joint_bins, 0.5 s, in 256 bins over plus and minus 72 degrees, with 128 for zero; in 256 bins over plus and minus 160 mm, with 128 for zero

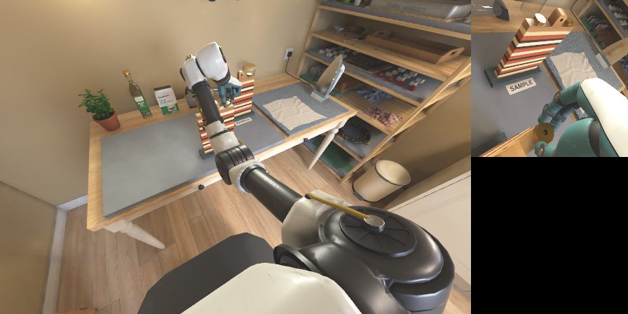R joints 59 -2 72 -32 -103 43, 624 -302 293, 0 0 -100, 55 -84 0, 19, tips 14 30 124, 24 64 126, 7 63 125, -9 40 59, -21 40 53. Torso joints 340. Base. Head -29 49. Camera 81 -40 666, 55 -31 -78, -48 -88 2

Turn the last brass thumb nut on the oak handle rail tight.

119 148 156 196 132 56 78 125 116 130 129 137 129 128 134 129 128 128 129 128 128 129 128 128 128 128 128 128
